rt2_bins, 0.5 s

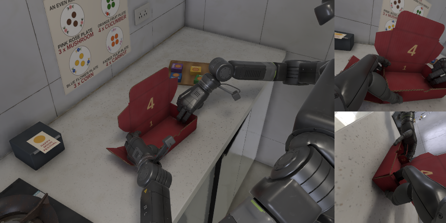R 486 -112 27, 40 3 -92, 7 100 6, 4, tips 16 38 123, 23 57 125, 6 57 124, -10 43 56, -22 42 51. L 492 84 52, 20 -82 -55, -97 -8 -23, 92, tips 16 7 124, 21 -99 125, 9 -101 125, -14 -100 121, -28 -95 107. Base. Camera 13 676 777, 45 -65 -62, -82 -57 0

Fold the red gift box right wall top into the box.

0 129 128 119 140 177 131 255 127 121 131 129 132 129 128 131 129 128 128 128 128 128 128 127 128 129 128 128 128 20 128 128 128 128 128 128 128 128 128 128 128 128 128 128 128 128 128 128
